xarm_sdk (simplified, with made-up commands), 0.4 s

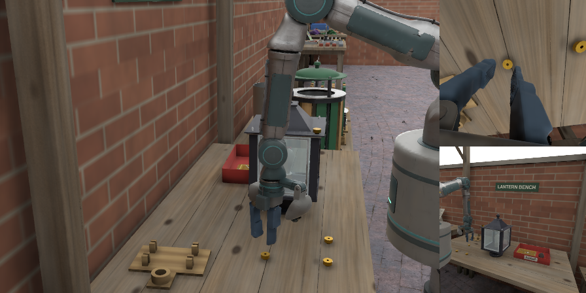R 465 117 66, 1 0 -100, -92 39 -1, 33. Base. Camera 169 1271 684, 34 -90 -29, -94 -35 -1
arm.set_servo_cartesian([464.8, 117.4, 65.6, -179.6, 0.3, -113.1])
arm.set_gripper_position(311)
base.move(0.0, 0.0, 0.0)

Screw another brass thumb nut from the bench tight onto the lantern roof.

arm.set_servo_cartesian([464.2, 120.4, 34.3, -179.6, 0.2, -118.9])
base.move(0.0, 0.1, 0.0)
